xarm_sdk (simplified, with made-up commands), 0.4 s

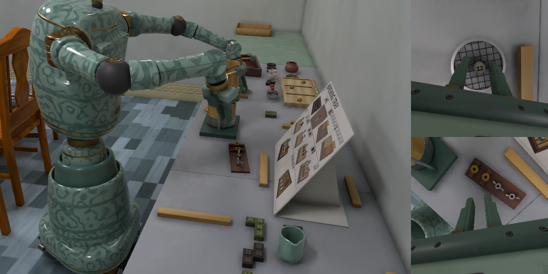R 603 -198 149, 22 32 -92, 82 -57 0, 18. L 638 504 21, 36 -13 -92, -31 -95 1, 36. Base. Camera 674 -1311 618, -11 89 -44, 99 14 4
right.set_servo_cartesian([602.7, -197.6, 148.6, -179.8, -22.7, 54.9])
right.set_gripper_position(141)
left.set_servo_cartesian([637.5, 504.5, 21.4, 179.5, -22.7, -17.8])
left.set_gripper_position(276)
base.move(0.0, 0.0, 0.0)

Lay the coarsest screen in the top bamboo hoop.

right.set_servo_cartesian([602.7, -197.5, 148.4, -179.7, -22.7, 54.9])
left.set_servo_cartesian([637.0, 504.8, 21.5, 179.5, -23.0, -17.8])
left.set_gripper_position(0)
base.move(0.0, 0.1, 0.0)
